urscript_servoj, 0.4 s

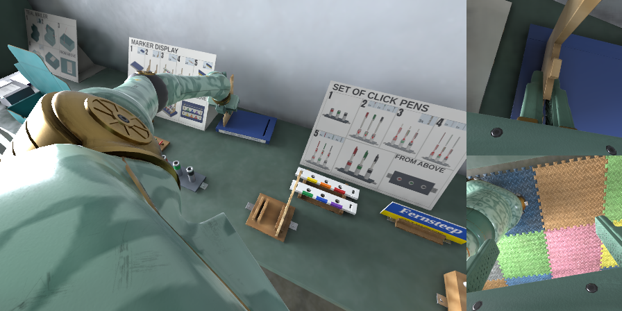R joints 105 61 -91 116 136 -116 60, 415 -281 324, 0 0 -100, 57 -82 0, 110. L joints 43 65 -54 50 80 -46 39, 481 695 67, 39 31 -87, 61 -79 -1, 5. Torso joints 368. Base. Head 57 49. Camera 98 65 632, 36 55 -75, 84 -54 0
servoj([1.8322, 1.0646, -1.5887, 2.0297, 2.3758, -2.0301, 1.0404]) # right
rq_move(0) # right
servoj([0.7451, 1.1263, -0.9401, 0.8741, 1.3933, -0.7969, 0.6773]) # left
rq_move(242) # left
set_torso([0.368])
set_base([0.000, 0.000, 0.0000])
set_head([0.9948, 0.8553])

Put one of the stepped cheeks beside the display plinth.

servoj([1.8324, 1.0630, -1.5891, 2.0288, 2.3759, -2.0304, 1.0411]) # right
servoj([0.7435, 1.1013, -0.9392, 0.8363, 1.3878, -0.7760, 0.6557]) # left
rq_move(254) # left
set_head([0.9925, 0.8547])
